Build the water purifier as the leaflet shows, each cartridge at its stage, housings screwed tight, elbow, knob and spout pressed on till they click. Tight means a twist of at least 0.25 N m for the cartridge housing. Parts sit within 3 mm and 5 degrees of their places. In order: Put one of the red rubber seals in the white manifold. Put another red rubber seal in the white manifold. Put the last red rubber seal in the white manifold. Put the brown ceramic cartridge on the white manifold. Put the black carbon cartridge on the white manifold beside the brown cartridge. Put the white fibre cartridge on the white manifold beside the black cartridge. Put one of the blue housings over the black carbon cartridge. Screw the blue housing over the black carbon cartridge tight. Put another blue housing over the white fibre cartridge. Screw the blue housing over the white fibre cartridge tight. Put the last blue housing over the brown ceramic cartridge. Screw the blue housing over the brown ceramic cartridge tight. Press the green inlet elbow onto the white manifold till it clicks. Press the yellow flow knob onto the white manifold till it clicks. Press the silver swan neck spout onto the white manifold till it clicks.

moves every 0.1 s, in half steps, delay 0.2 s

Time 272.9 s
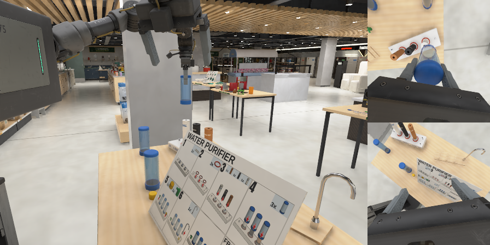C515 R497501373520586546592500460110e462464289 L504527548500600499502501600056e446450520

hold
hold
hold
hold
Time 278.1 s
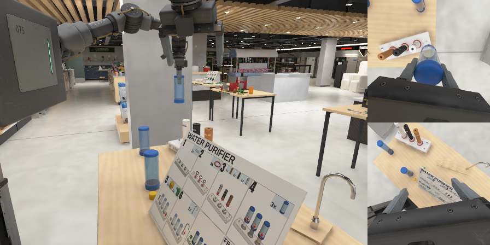C515 R506501391515587547595500470110e480464302 L494529565500600499491501600056e438450530

L506508509
hold
R499498501
hold
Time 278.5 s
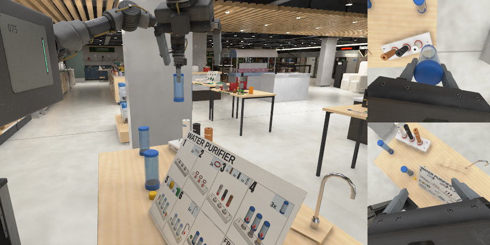C515 R505501388515586548595500470110e480464301 L494527562500600500491500600056e439450529

hold
hold
B498500496
B493500483
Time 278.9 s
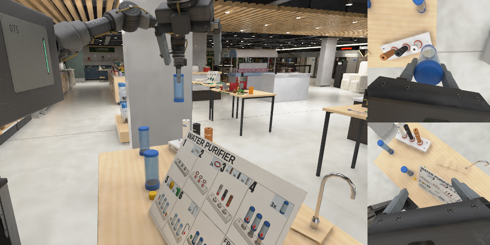C515 R505501388515586548595500470110e480464301 L493527562500600500491500600056e439450529

B486500465
L497494492 B481501454
R491496486 B482501457
B488500472
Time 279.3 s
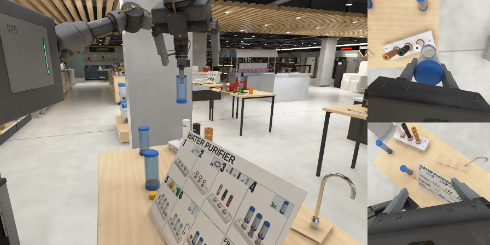C515 R503501383517587547594500465110e472464296 L499528558500600499496501600056e442450525

L500500503
L506510515
hold
L501502506
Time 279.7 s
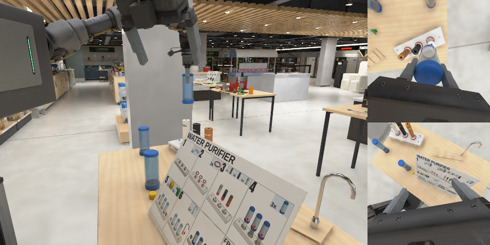C515 R493500367522586546590500457110e457464287 L506526542500600501505499600056e448450518

R495498494
hold
hold
hold
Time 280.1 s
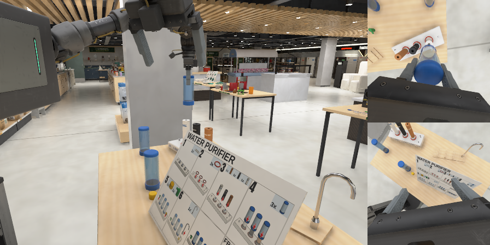C515 R495501371521587545591500458110e458464287 L506528545500600499504501600056e447450518

hold
hold
B501500501
B505500511
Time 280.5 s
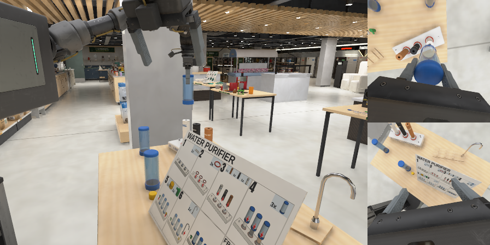C515 R495501370521586546591500458110e458464287 L506527545500600500504500600056e447450518

B512500528
L502502504 B518501543
R508504512 L504508511 B518501545
B514501534
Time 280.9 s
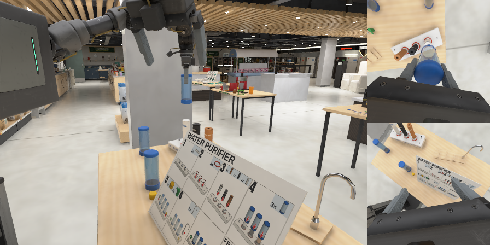C515 R497501373520586547592500461110e464464291 L502526548500600500501500600056e445450521

R497498503 L497498500 B507500515
R489494486 L494488489
hold
hold
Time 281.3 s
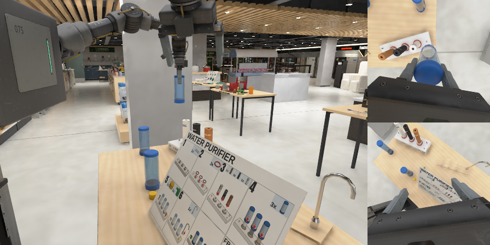C515 R507502391515587547595500470110e480464302 L494529565500600499491501600056e438450530

hold
R506502511
L501506507
hold
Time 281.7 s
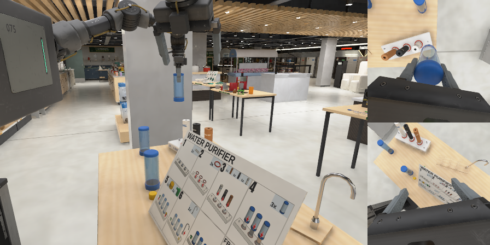C515 R505501387516586548595500470110e479464301 L494526561500600500492500600056e439450529

hold
hold
hold
B497500494
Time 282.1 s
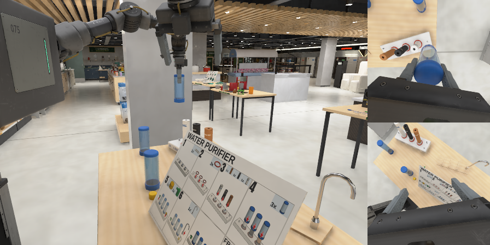C515 R505501388515586548595500470110e480464301 L494527562500600500492500600056e439450529

B491500479
L499498499 B485501462
R493496490 L496492490 B481501454
R492496485 B483501460
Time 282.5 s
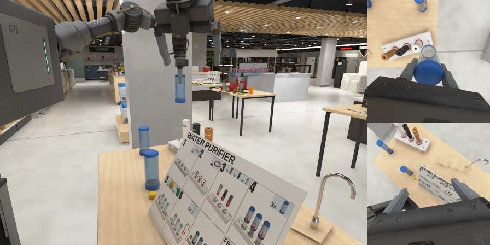C515 R504501386516587547595500468110e476464299 L497528560500600499494501600056e440450527

B490500477
hold
R509504517 L506510515
hold
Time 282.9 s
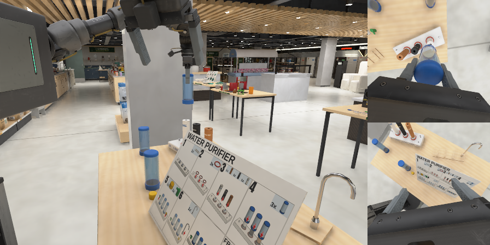C515 R493500367522586546590500457110e457464287 L506526542500600500505500600056e448450518

hold
hold
hold
hold
